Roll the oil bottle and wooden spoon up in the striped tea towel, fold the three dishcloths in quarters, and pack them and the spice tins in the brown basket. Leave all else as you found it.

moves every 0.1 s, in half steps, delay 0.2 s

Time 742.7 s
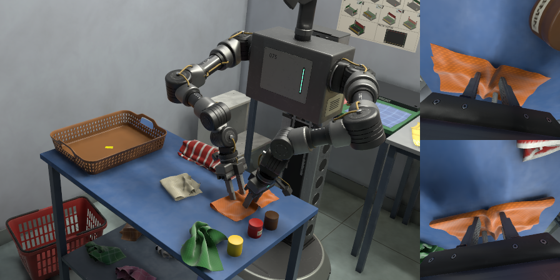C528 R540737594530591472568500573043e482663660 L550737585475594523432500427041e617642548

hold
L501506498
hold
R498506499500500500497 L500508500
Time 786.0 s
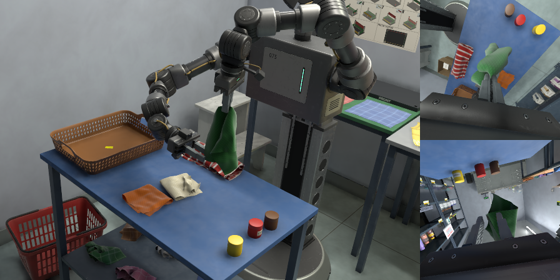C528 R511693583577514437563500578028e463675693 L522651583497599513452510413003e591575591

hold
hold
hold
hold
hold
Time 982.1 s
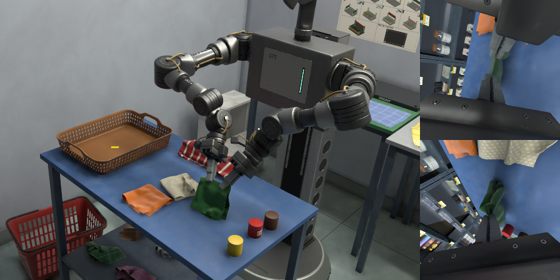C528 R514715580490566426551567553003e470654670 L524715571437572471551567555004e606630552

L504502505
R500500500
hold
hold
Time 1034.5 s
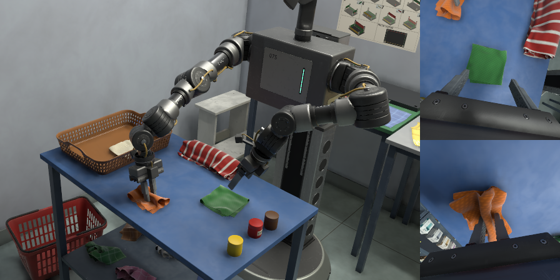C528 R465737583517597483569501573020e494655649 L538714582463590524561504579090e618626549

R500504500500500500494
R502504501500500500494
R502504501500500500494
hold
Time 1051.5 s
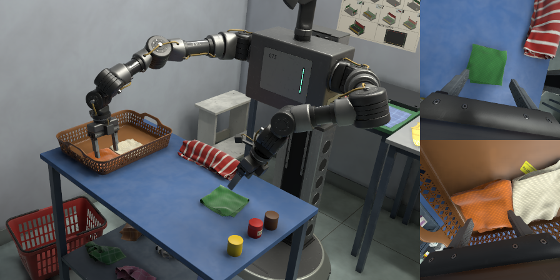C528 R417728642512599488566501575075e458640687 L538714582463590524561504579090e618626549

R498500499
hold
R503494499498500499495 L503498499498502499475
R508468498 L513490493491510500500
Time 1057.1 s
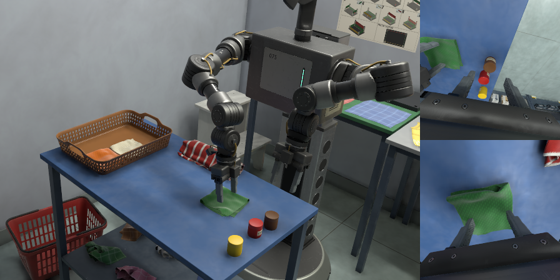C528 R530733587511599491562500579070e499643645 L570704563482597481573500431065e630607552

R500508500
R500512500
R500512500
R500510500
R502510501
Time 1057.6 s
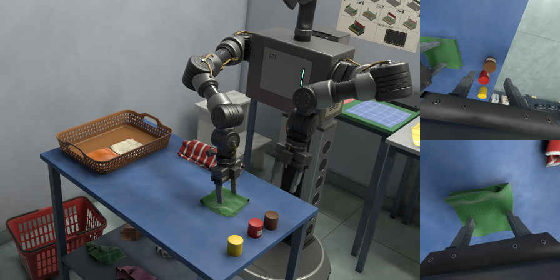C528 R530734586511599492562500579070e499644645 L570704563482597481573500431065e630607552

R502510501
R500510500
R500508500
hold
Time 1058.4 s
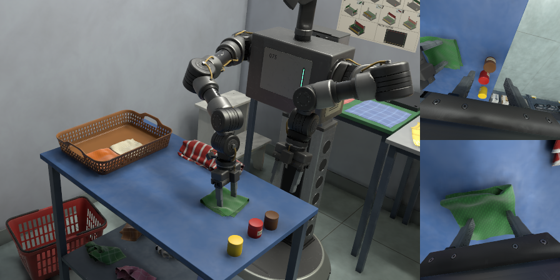C528 R530737586511599491562500579070e500646645 L570704563482597481573500431065e630607552

hold
hold
R500502500
R500504500
hold
R500504500
R500506500
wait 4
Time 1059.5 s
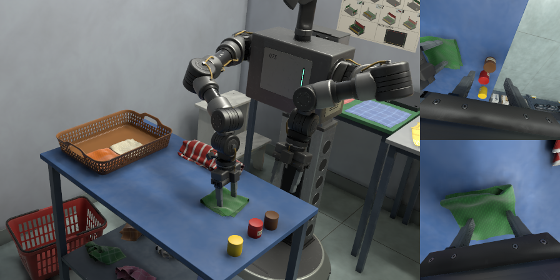C528 R530737586511599491562500578070e500646645 L570704563482597481573500431065e630607552

hold
R500506500501500498490
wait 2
R500506500500500500500
R500506500500500500497
hold
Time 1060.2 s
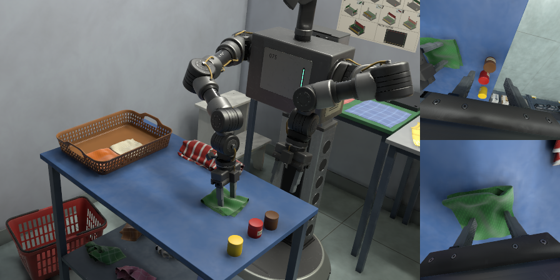C528 R530737586511599491562500578060e500646645 L570704563482597481573500431065e630607552

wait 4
R501506503500500500490
R501506503501500498490
R500506500501500498490
hold
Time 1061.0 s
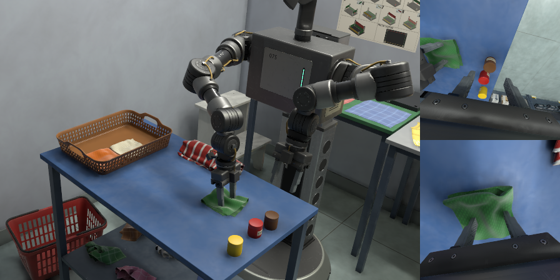C528 R530737586511599491562501578058e500646645 L570704563482597481573500431065e630607552

hold
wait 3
R501506503500500500503
hold
hold
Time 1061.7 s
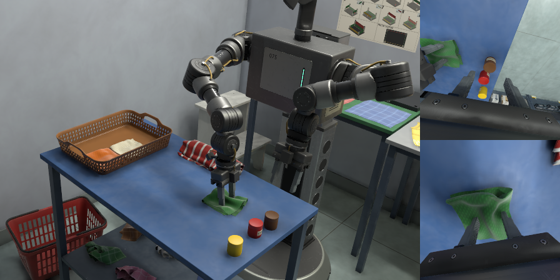C528 R530737586511599491562500578048e500647645 L570704563482597481573500431065e630607552

R500506500503500499497
hold
hold
hold
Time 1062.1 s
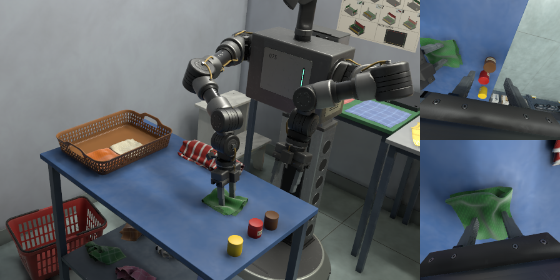C528 R530737586511599491562500578051e500647645 L570704563482597481573500431065e630607552

hold
R499506502500500500490
R499506502500500500490
hold
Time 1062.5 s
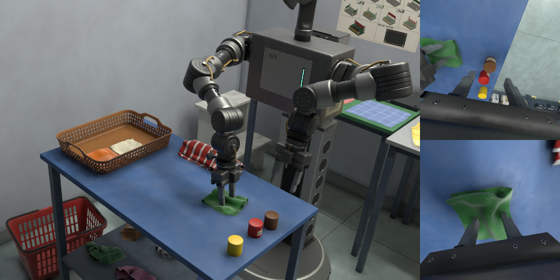C528 R530737586511599491562500578042e500647645 L570704563482597481573500431065e630607552

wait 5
R500506500501500498490
hold
hold
hold
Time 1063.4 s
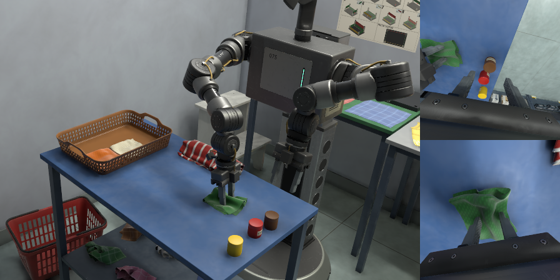C528 R530737586511599491562500578032e500647645 L570704563482597481573500431065e630607552

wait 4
R501506503500500500490
hold
hold
hold
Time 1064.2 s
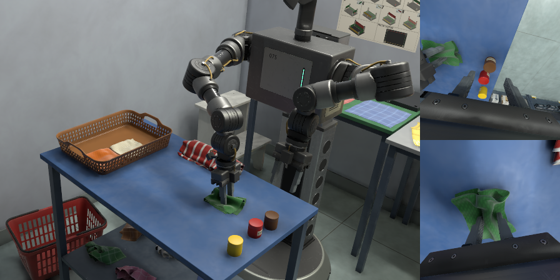C528 R530737586511599491562501578029e500647645 L570704563482597481573500431065e630607552

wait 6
R499504502503500499490
R499504502503500499490
R500504500500500500490
R502504501500500500494
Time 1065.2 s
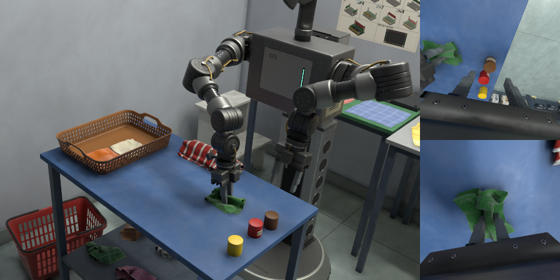C528 R530737586511599491562500578020e500646645 L570704563482597481573500431065e630607552

R499502502500500500494
R499502502500500500495
R500504500500500500495
R500504500500500500495
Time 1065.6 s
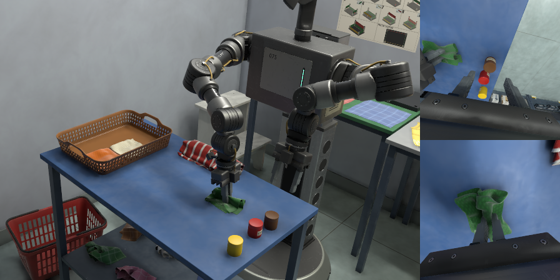C528 R530737586511599491562500578010e500646645 L570704563482597481573500431065e630607552

hold
R500502500
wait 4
R499484502
R499468502
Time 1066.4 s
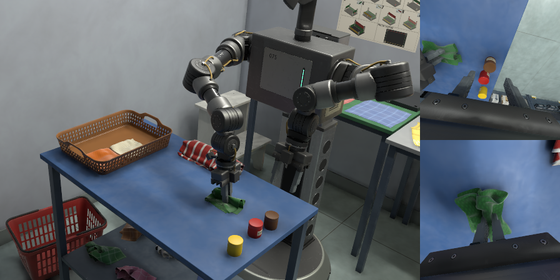C528 R530737586511599491562500578010e500646645 L570704563482597481573500431065e630607552

R497460501
R496460503
R498460504501500498500
R499462502
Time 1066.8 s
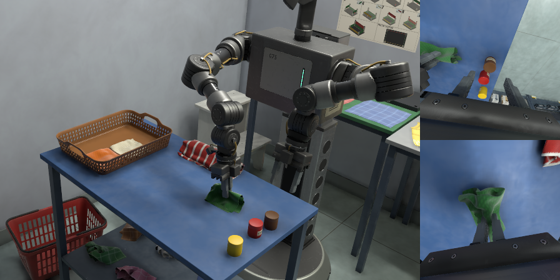C528 R530731587511599491562500578010e498643645 L570704563482597481573500431065e630607552

R499476502
hold
hold
hold
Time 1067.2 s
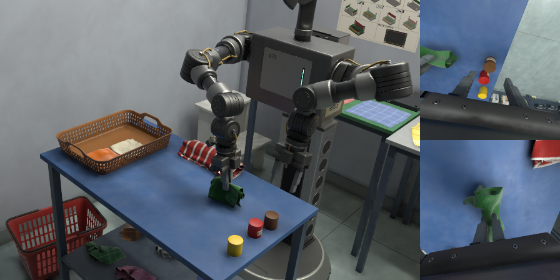C528 R530724587511599492562500578010e497638646 L570704563482597481573500431065e630607552

R500500500
hold
hold
hold
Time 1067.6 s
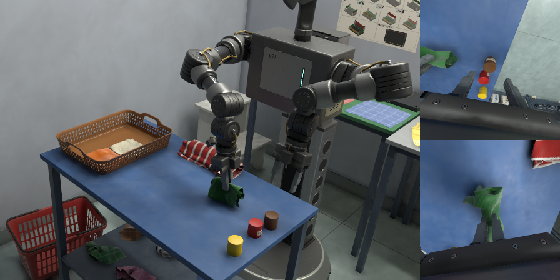C528 R530724587511599492562500578010e497638646 L570704563482597481573500431065e630607552

hold
R487476507
R475450512
R471440516
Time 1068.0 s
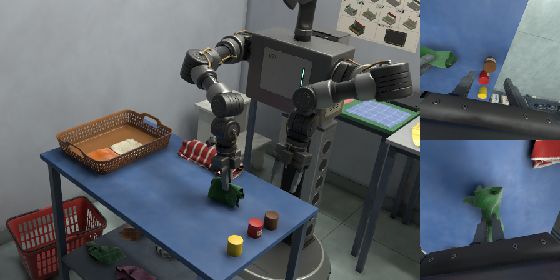C528 R529724587511599492562499578010e497638646 L570704563482597481573500431065e630607552

R470446518499498502500e475456521
R459458521e472448526
R449470527501500503500e468456530
R443476531499502502500e460470536
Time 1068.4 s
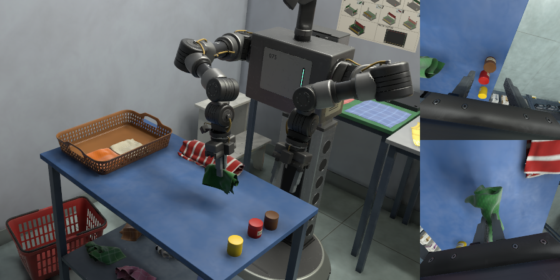C528 R523712590510599491562501579010e491630650 L570704563482597481573500431065e630607552

R440476531499502502500e455478542
R442476532499502502500
R442476532498502504500
R443478531
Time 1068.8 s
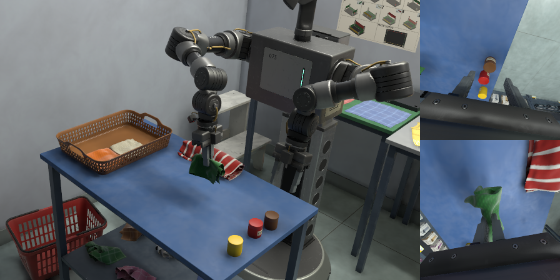C528 R510707597509599490563502578010e483623658 L570704563482597481573500431065e630607552

R442478532500500504500
R437484532
R435494533500502504500
R434498535
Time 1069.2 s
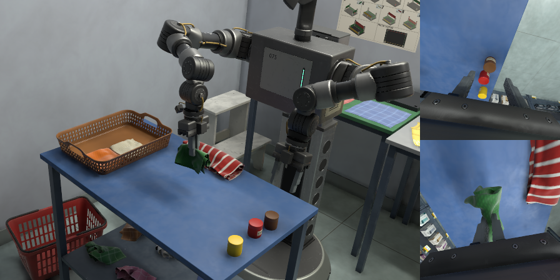C528 R498702604506599489563505578010e475619667 L570704563482597481573500431065e630607552

R434498535498500504500
R434496535500500504500e473492542
R433496537500502504500e476490541
R435496533e477492542
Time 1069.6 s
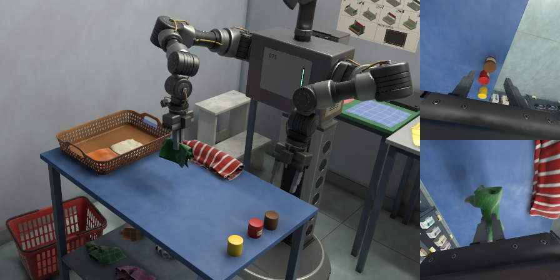C528 R483701611504599488563507577010e468619676 L570704563482597481573500431065e630607552

R435498533500500504500
R435498533500500504500
R434496535498500504500
R434496535498502504500
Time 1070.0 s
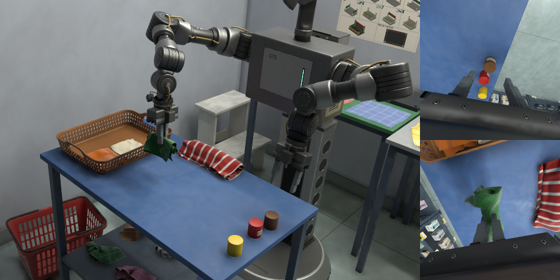C528 R469701618501599488563509577010e463617685 L570704563482597481573500431065e630607552

R434496535500502504500
R434498535500500504500
R435498533500500504500
R435498533500502504500e490494531
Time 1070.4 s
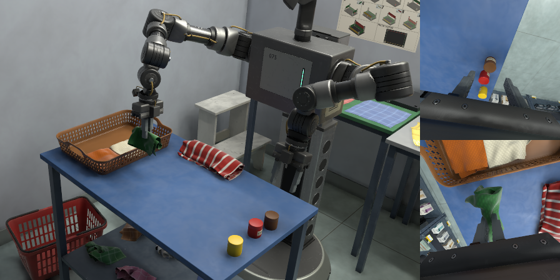C528 R454700626498599487564511576010e459617693 L570704563482597481573500431065e630607552

R434498535498502504500e491494529
R436496534498500504500
R435496533500500504500
R434502530501502507500
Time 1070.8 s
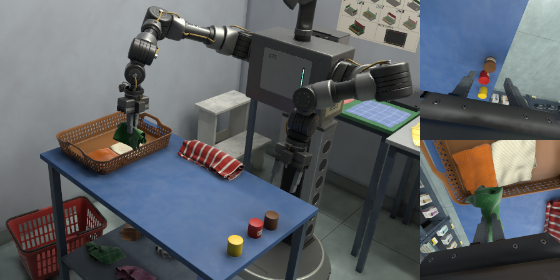C528 R440700633496599486564513576010e456616700 L570705563482597481573500431065e630607552

R434508530500502509500
R433508528500502509500
R432508529500502509500
R432508529500504509500
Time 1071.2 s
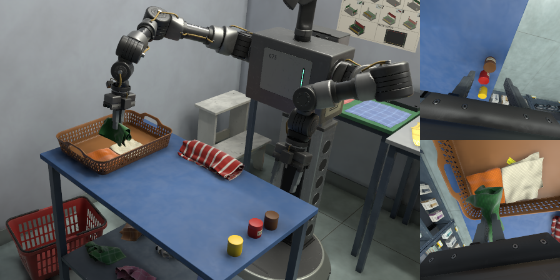C528 R426700640491599486564516575010e455618705 L570704563482597481573500431065e630607552

R432508529500504509500
R433508528500502509500
R435510529501502510500
R432510529501502510500
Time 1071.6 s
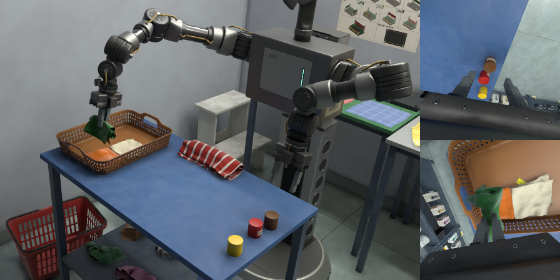C528 R411702646485598486564520574010e454620706 L570704563482597481573500431065e630607552

R435510529500502509500
R449524527499502506500
R461538527497500505500
R465544527495500504500
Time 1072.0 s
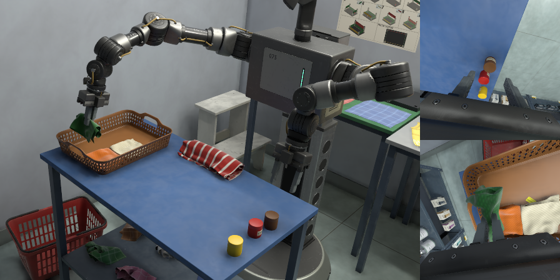C528 R397705653479597487564524573009e453623706 L570704563482597481573500431065e630607552

R470542527495500504500
R482526517
hold
R500500500
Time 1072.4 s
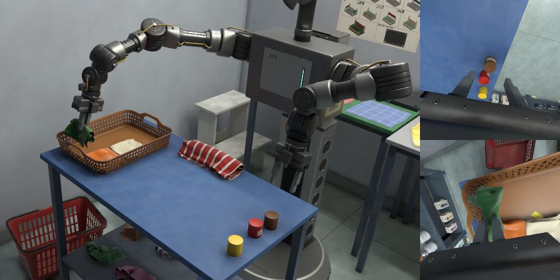C528 R390714658476596485563527573009e451630709 L570704563482597481573500431065e630607552

hold
hold
R500514500
R500532500
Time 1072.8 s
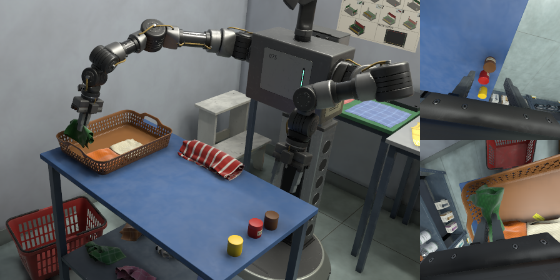C528 R390714658476596485563528573009e451631709 L570704563482597481573500431065e630607552

R498542499500502500500
R497540496
R502532501501500498500
R506522506505500496500
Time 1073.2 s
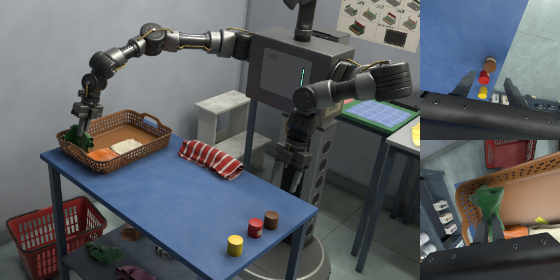C528 R389721658476596485564527572009e451635708 L570704563482597481573500431065e630607552

R509516509505500496500
R510518510505500496500
R513518514508500493500
R517514518510500490500
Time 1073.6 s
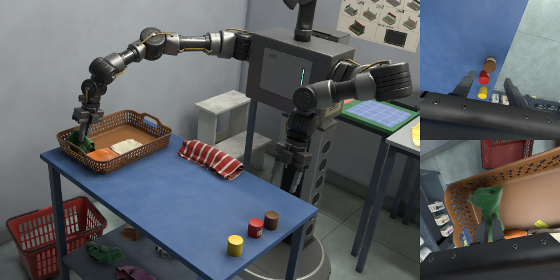C528 R390726659478597487564524573009e452638706 L570704563482597481573500431065e630607552

R519514519513500489500
R521514520513500489500e509520471
R518510517510500490500
R514508517508500493500
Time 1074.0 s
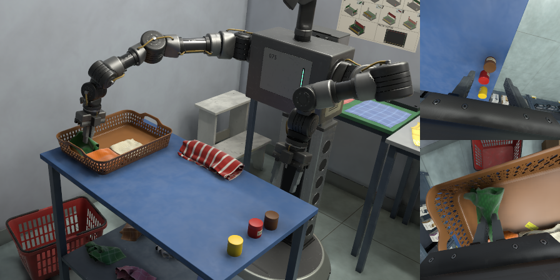C528 R394729663486599495565513574010e453640702 L570704563482597481573500431065e630607552

R513510514508500493500
R514510512506500492500
R507506508505500496500
R503502504
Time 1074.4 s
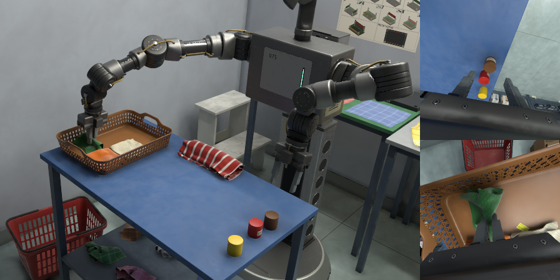C528 R397732666492600501566505575010e454644697 L570704563482597481573500431065e630607552

hold
hold
hold
R498502499
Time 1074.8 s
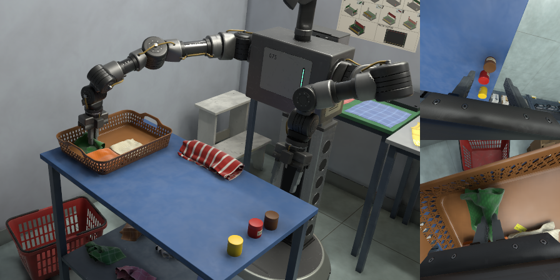C528 R398732667493600502566503575010e454645696 L570704563482597481573500431065e630607552

R499504497501500498500
R499508497502500496500
R498508499
R497508496501500498500
R497506496499500497500
